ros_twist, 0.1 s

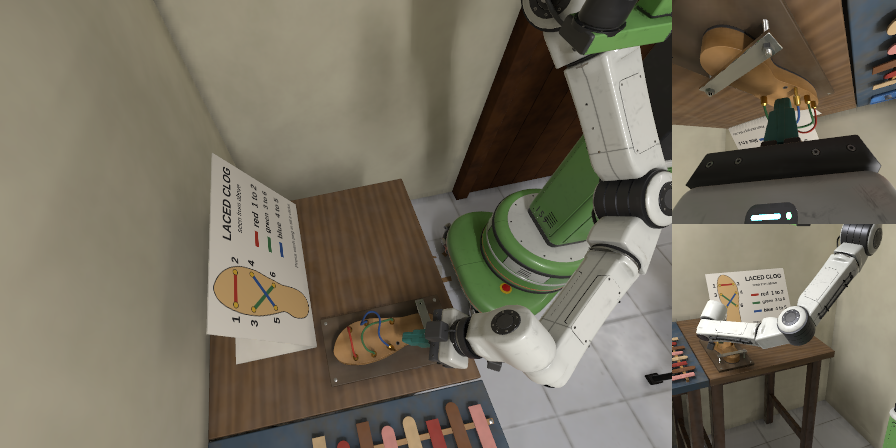R 645 388 87, 58 -26 -77, 41 91 0, 0. Base. Camera 772 520 790, -2 -53 -85, -98 16 -7

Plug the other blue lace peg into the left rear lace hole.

twist: {linear: {x: 0.015, y: 0.043, z: -0.019}, angular: {x: 0.13, y: 0.45, z: -0.18}}
gripper: {position: 0.022}
cmd_vel: {linear: {x: 0.000, y: 0.000}, angular: {z: 0.00}}
